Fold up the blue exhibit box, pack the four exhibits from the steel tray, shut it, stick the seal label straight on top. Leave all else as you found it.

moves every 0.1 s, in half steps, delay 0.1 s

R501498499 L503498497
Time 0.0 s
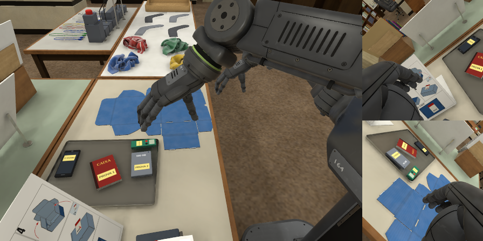C541 R545608421500600500401500488081t513490603i518589604m503590605r489590602l476588586e630598449 L492568333500600500599500512080t513510603i518411604m503410605r489410602l476412586e570531282

L503500500
L506504506506498500500
L508512517514494497500
L511520531527490496500
L516528548540486492500e494504500
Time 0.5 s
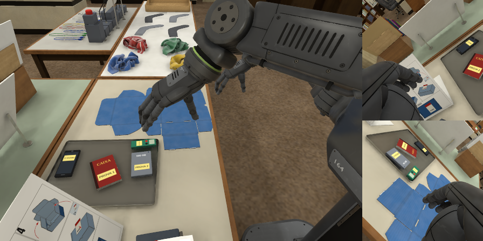C541 R545608421500600500401500488081t513490603i518589604m503590605r489590602l476588586e630597449 L492570335501600506599498515080t513510603i518411604m503410605r489410602l476412586e570531282

L521534563553480488500e496504498
L529540577564472480500e494506497
L538544586576464472500e492508494
L545544593586454462500e490510493
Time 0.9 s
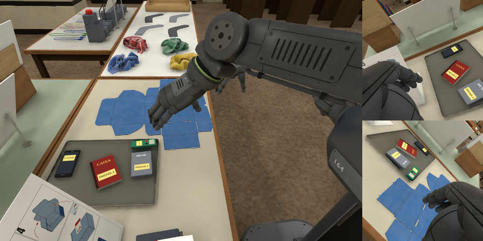C541 R545608421500600500401500488081t513490603i518589604m503590605r489590602l476588586e630597449 L496576348506592538595483525080t513510603i518411604m503410605r489410602l476412586e569532282

L552542597593444453500e489510491
R503498497 L556538599600434440500e489510491
L559534593605422427500e488512490
L559530585607414412500e486514488
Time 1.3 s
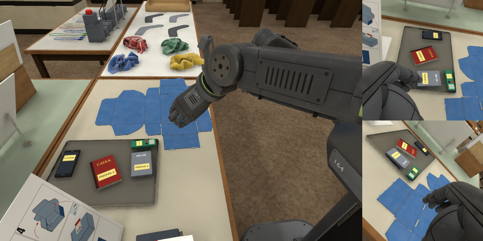C541 R545608421500600500401500488081t513490603i518589604m503590605r489590602l476588586e630597449 L504582366507557582573441534080t513510603i518411604m503410605r489410602l476412586e567533280

L556528571607404398500e485514487
L551530554605398384500
L547534535603390371500
L542544515599386361500
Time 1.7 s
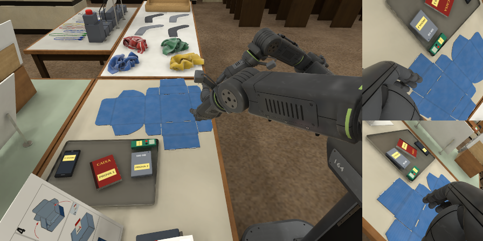C541 R545608421500600500401500488081t513490603i518589604m503590605r489590602l476588586e630597449 L511585377473505596509401508080t513510603i518411604m503410605r489410602l476412586e565535279

L540554498595382354500
L539566480591380349500e482520487
L539578463587378348500e483520485
L545586449584378351500e485518487
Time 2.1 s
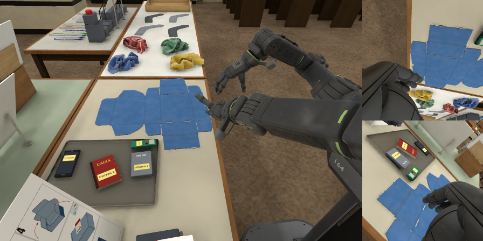C541 R545608421500600500401500488081t513490603i518589604m503590605r489590602l476588586e630597449 L515595375420509559451434443080t513510603i518411604m503410605r489410602l476412586e563537276

L551590438580376358500e486518488
L555594428575376367500e488516490
L561592419571374377500e489514491
L564588414565376391500e489514494
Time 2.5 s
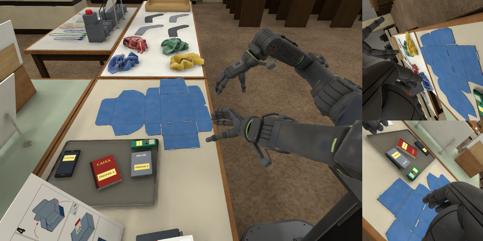C541 R545608421500600500401500488081t513490603i518589604m503590605r489590602l476588586e630598449 L524612363420559514484502401080t513510603i518411604m503410605r489410602l476412586e561540274

L564580408559378405500e492512494
L564572405553382419500e493510496
L562564405544388433500e494510497
L559554408538396447500e494508500
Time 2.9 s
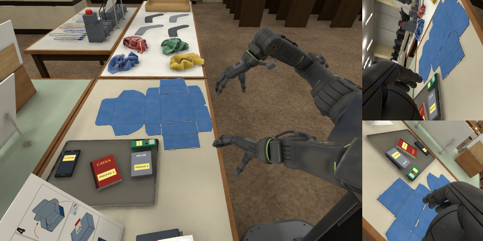C541 R545608421500600500401500488081t513490603i518589604m503590605r489590602l476588586e630598449 L535625347456590496554523419080t513510603i518411604m503410605r489410602l476412586e559543272

L553544411529406458500e494508500
L549534418523416469500e494506500
L541526427517428478500e496506501
L534518437514440486500e497504500
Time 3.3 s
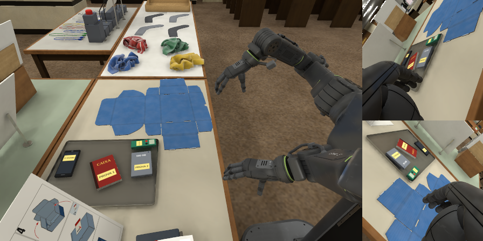C541 R545608421500600500401500488081t513490603i518589604m503590605r489590602l476588586e630597449 L544632334478597495589518459080t513510603i518411604m503410605r489410602l476412586e558544271

L527512450510454490500e499502501
L519508462507468493500
L512504478503480497500
L506502489501490499500
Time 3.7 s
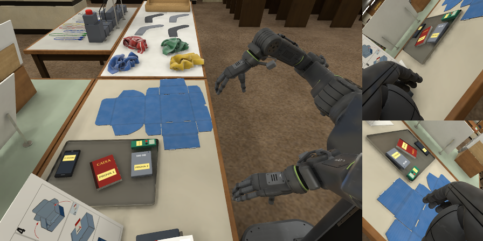C541 R545608421500600500401500488081t513490603i518589604m503590605r489590602l476588586e630597449 L547634327483599496597516481080t513510603i518411604m503410605r489410602l476412586e558545271

L504500496
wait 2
L501498499
hold
L501498499
L503496497
hold
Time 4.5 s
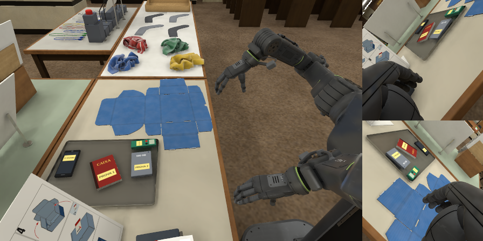C541 R545608421500600500401500488081t513490603i518589604m503590605r489590602l476588586e630597449 L548634327484599496597515482080t513510603i518411604m503410605r489410602l476412586e558545271

L503498497
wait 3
R501500499
R500502497497498500500
R497508494493496501500e494512497
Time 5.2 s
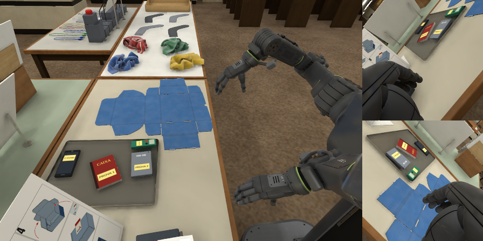C541 R545608421500600500401500488081t513490603i518589604m503590605r489590602l476588586e630597449 L548634327484599496597515482080t513510603i518411604m503410605r489410602l476412586e558545271

R493512493489494500500e490526498
R489518488486492500500e487532498
R485522484482490501500e486538497
R481526480479488501500e479542495
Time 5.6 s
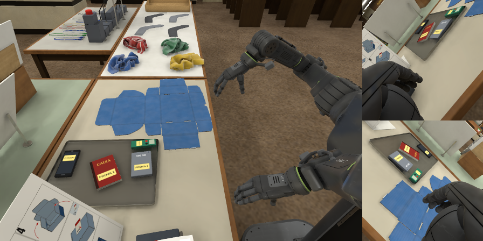C541 R544611419500600494401499484081t513490603i518589604m503590605r489590602l476588586e628602449 L548634327484599496597515482080t513510603i518411604m503410605r489410602l476412586e558545271

R475530474474484502500e473550492
R470532465472480502500e465554492
R463534458470478504500e456558489
R459534448469474505500e449560488
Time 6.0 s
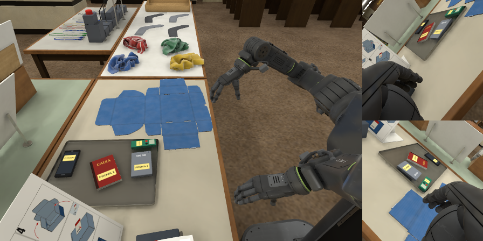C541 R539616415501598480403496476081t513490603i518589604m503590605r489590602l476588586e623610447 L548634327484599496597515482080t513510603i518411604m503410605r489410602l476412586e558545271

R453532437467470506500e440560483
R448532425467466506500e430560481
R444528412469464508500e420556477
R440524402470462509500e410550475
